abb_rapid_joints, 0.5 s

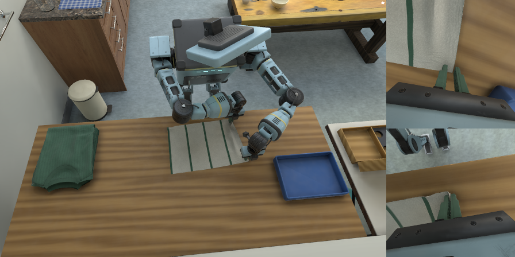R joints 113 -10 -99 98 83 -84 105, 319 130 13, 0 -2 -100, -6 100 -2, 4. L joints 107 31 -84 84 80 -89 55, 573 173 23, -1 0 -100, -5 100 0, 17. Torso joints 374. Base. Camera 998 -187 1172, -49 6 -87, 11 99 1
T_ROB_R: MoveAbsJ [112.7,-10.1,-99.1,97.7,82.8,-84.1,105.4], vmax, fine, tool0;
T_ROB_R: g_MoveTo 3.5;
T_ROB_L: MoveAbsJ [107.3,31.2,-84.1,84.0,80.1,-88.5,55.2], vmax, fine, tool0;
T_ROB_L: g_MoveTo 16.7;
Set_torso [374.0];
Set_base [0.0,0.0,0.0];

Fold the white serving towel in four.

T_ROB_R: MoveAbsJ [112.4,-10.1,-99.4,97.6,82.6,-84.0,105.4], vmax, fine, tool0;
T_ROB_R: g_MoveTo 5.2;
T_ROB_L: MoveAbsJ [107.6,28.4,-83.8,82.8,80.0,-89.3,56.7], vmax, fine, tool0;
T_ROB_L: g_MoveTo 41.9;
